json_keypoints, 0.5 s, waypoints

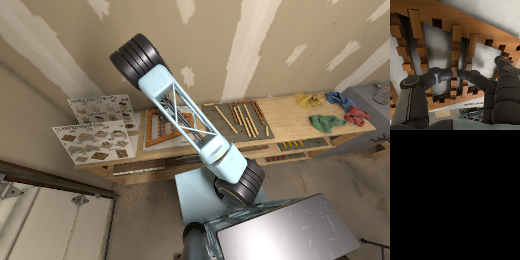R 675 191 70, -2 -13 -99, -14 -98 13, 8, tips 0 -17 158, 30 97 176, 0 15 161, -30 95 176. Base. Head -16 57. Camera 7 185 929, 52 -15 -84, -27 -96 0
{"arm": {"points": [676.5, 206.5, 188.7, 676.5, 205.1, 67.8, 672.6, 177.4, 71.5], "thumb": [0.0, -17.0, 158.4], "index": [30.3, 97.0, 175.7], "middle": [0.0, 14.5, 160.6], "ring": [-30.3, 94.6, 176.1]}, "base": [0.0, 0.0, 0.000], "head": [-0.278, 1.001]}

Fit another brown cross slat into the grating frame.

{"arm": {"points": [675.4, 198.3, 180.6, 675.4, 199.3, 60.1, 672.6, 179.6, 61.6], "thumb": [0.0, -12.4, 155.8], "index": [30.3, 96.7, 175.8], "middle": [0.0, 5.7, 156.3], "ring": [-30.3, 94.7, 176.0]}}
